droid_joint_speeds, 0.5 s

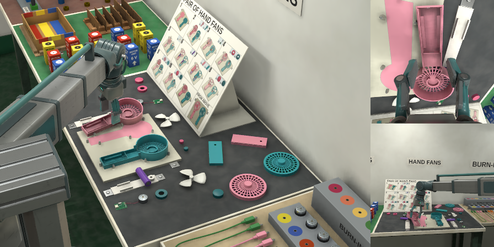R joints 40 83 134 121 8 -74 -144, 637 -454 53, 20 1 -98, 96 20 20, 51. Torso joints 659. Camera -844 -40 1084, 75 -33 -58, -41 -91 -1

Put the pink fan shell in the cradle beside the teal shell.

[0.00, -0.04, 0.002, 0.002, 0.00, 0.05, 0.00, 0.46, 0.000]
